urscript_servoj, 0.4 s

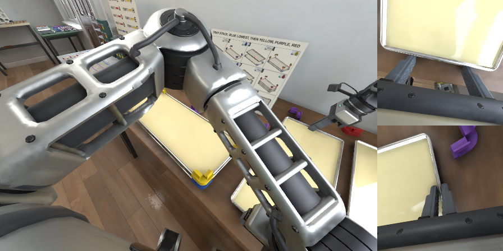R joints 84 32 -92 27 -67 80 -71, 611 -343 899, 8 34 -94, 89 -45 -9, 8. L joints 103 -20 -106 114 -97 70 108, 195 -128 897, 17 -8 -98, -45 -89 0, 86. Torso joints 406. Base. Camera 118 23 1281, 67 21 -71, 29 -96 0
servoj([1.4638, 0.5668, -1.6123, 0.4700, -1.1638, 1.4019, -1.2336]) # right
rq_move(237) # right
servoj([1.8017, -0.3493, -1.8502, 1.9811, -1.7015, 1.2134, 1.8883]) # left
rq_move(55) # left
set_torso([0.406])
set_base([0.000, 0.000, 0.0000])

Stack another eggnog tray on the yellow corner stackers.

servoj([1.4688, 0.5780, -1.6097, 0.5081, -1.1504, 1.4414, -1.2184]) # right
rq_move(255) # right
servoj([1.8225, -0.3336, -1.8396, 1.9744, -1.7346, 1.2203, 1.8898]) # left
set_base([0.000, 0.000, -0.0002])
